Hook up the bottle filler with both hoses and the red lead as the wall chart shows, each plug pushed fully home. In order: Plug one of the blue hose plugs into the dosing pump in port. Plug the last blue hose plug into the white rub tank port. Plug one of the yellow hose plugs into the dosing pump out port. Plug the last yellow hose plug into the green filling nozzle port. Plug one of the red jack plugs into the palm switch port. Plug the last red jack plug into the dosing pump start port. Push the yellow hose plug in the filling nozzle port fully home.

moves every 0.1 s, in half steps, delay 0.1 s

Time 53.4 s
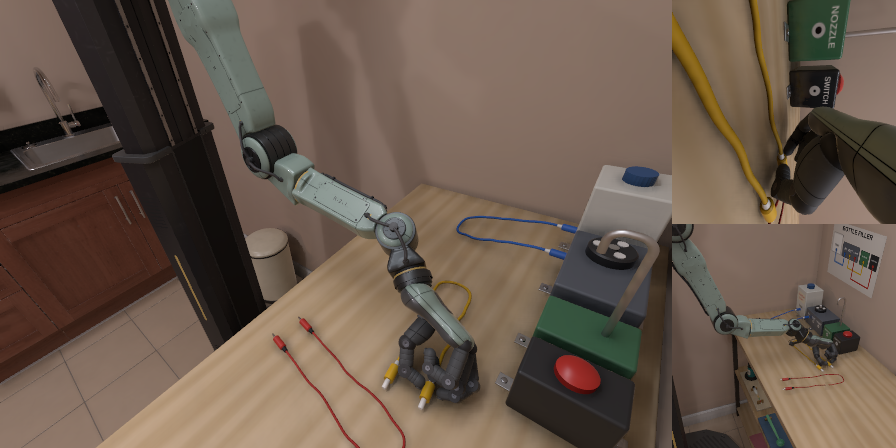C534 R525631320459564435583496445007t522538628i524575630m508552589r486548579e459566425

hold
hold
Ri500498500
R500500500501500498500t501504500i501495500
hold
R500502500499500502500i501495500
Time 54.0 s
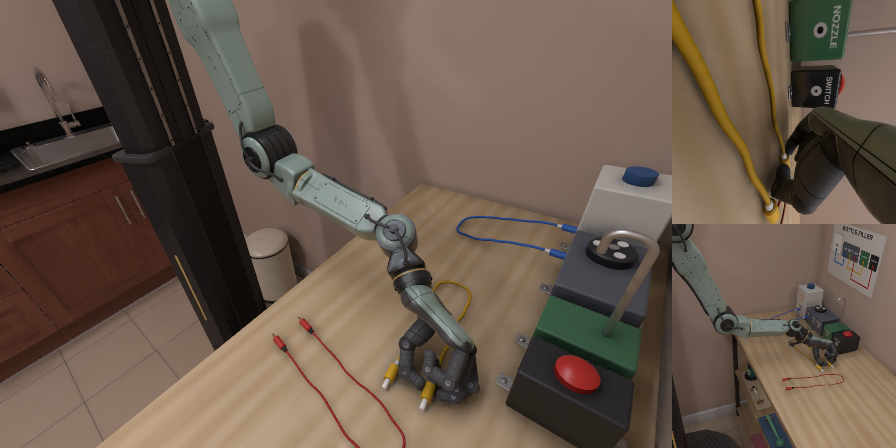C534 R525631320460564435583496445004t522540628i524573631m508552589r486548579e458566425

R500502500499500502500t500499500i500498499
Rt501503498i501495497m500500498r500500498
Rt501507496i501492495m500500496r500500496
Rt501509496i501491496
R499496502t501509496i502491496m500500496r500500497
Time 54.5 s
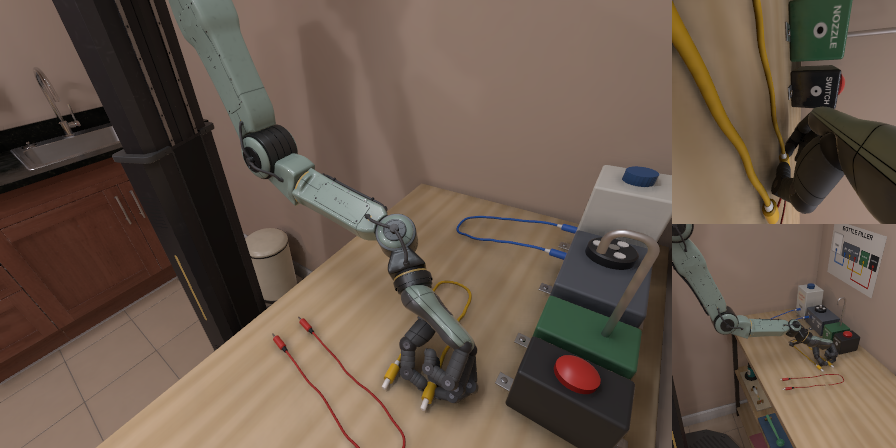C534 R525631320460564435583496445002t522541628i524571630m508552586r486548576e459566425

R499488502m500500496r500500497
R504474502500496500500t501506498i501494498m500500496r500500497
R508464506500492500500t500503499i500496499m500500496r500501497
R517456518500488500500m500500496r500501497
R527452530500480500500m500500496r500501497
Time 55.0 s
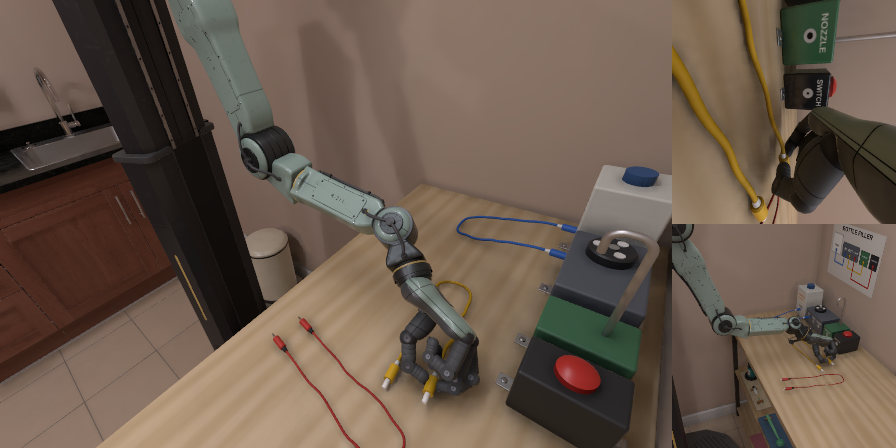C534 R527625321462564433586496448002t522541628i524571631m508552580r486549572e456567427

R535458541502472501500t501504498i501496497m500501497r500501497
R542462548502468501500t501505498i501495497
R546468550502466501500t501506498i501494497m500501499r500501498
R549472553500464500500t500507497i501493496r500502499
R549476556500464500500t501508497i502492496
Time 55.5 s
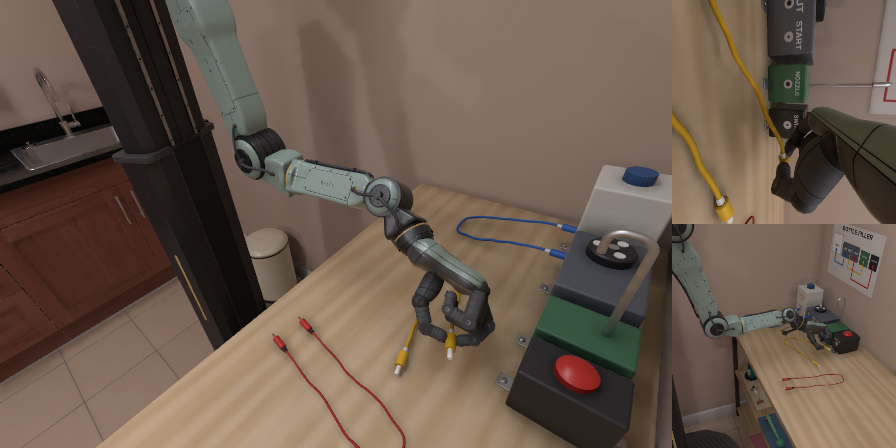C534 R537615332480565426596497471002t522541628i524571630m508553576r486550568e451569433

R549480556502464501500t501509496i502491495
R552486555503464499500
R554490556503464499500t501510496i501490495
R552494555502464501500
R553496553502462501500
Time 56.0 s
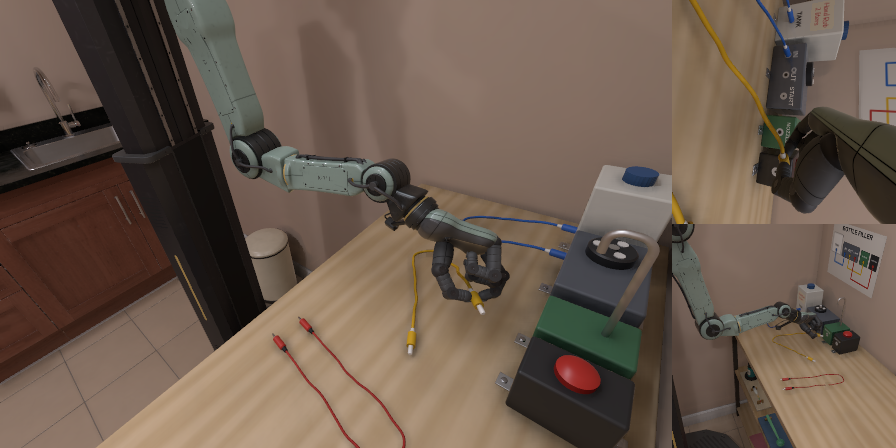C534 R554610350508565424600498509002t522541628i524571631m508554576r486552567e448570436

R555500554502462501500
R556504553503464499500
R557508551503464499500
R555512550502464501500
R557516546502464501500
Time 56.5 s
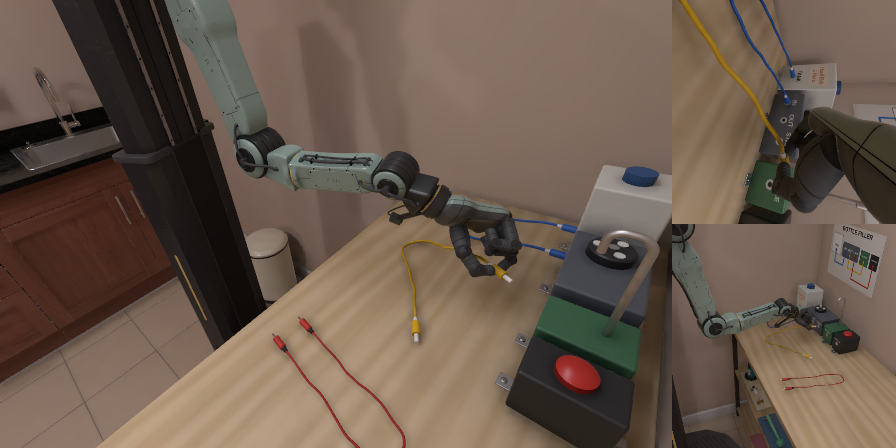C534 R570610365533565432591499542002t522541628i524571631m508554576r486552567e453569434

R558520545502464501500
R559524538502464501500
R555528532504466502500
R549528524502470501500
R538524518502476501500
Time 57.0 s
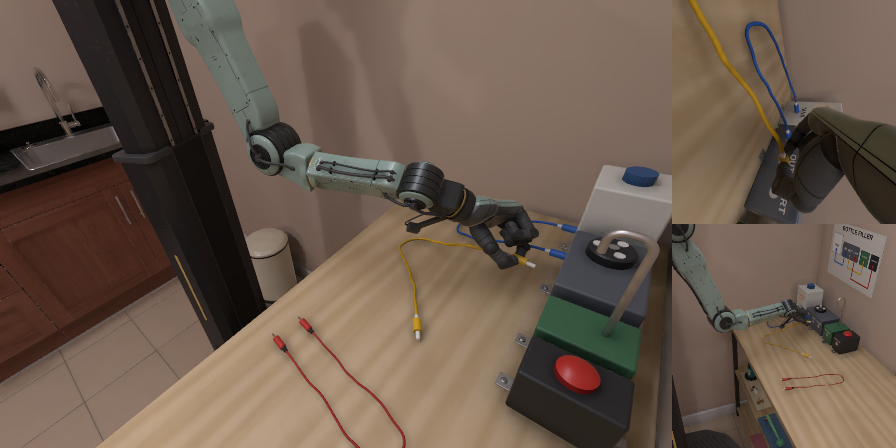C534 R586616377552566446572500569002t522541628i524571631m508554576r486552567e464565427

R524516511502484501500
R512510504502492501500
R504504500t501508497i502491496
Rt500505498i501494497
Rt500504498i501495498
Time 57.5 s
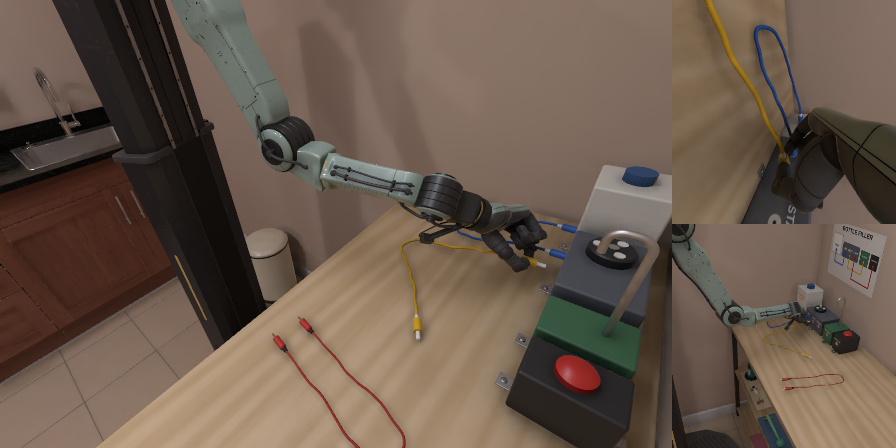C534 R591620379557567452565500576002t522541628i524571631m508554576r486552567e469562425

hold
R500502500t501505498i501494497
R504502497t501508497i501492496r500499500
R506502492502500501500t501509496
R511500488503500504500i502491495
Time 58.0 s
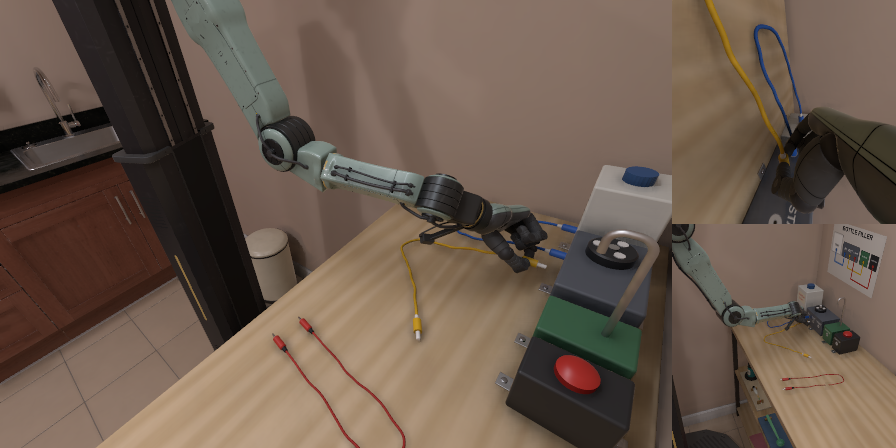C534 R591620378557567452565500576002t522541628i524571631m508554576r486552567e470562424

R513500484503500504500
R512502486
R510500490
R508500493
R507500495
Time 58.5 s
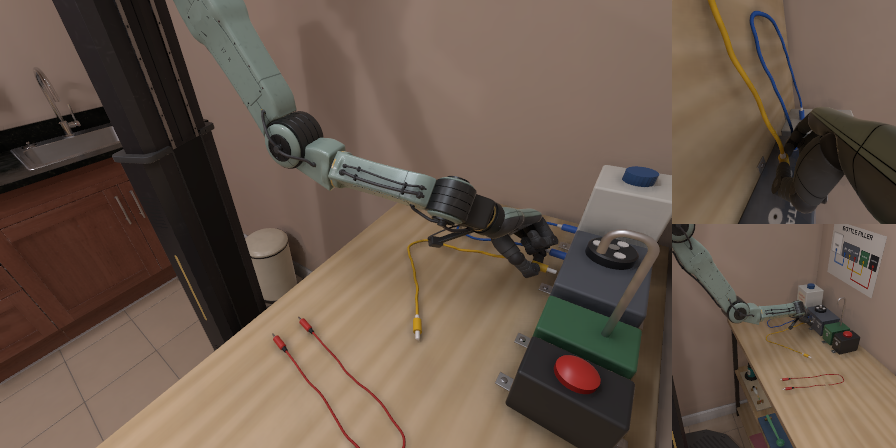C534 R595621375555569453565500576002t522541628i525571631m508554576r486551567e475559420

R507498495
R505500496
hold
hold
R503500499
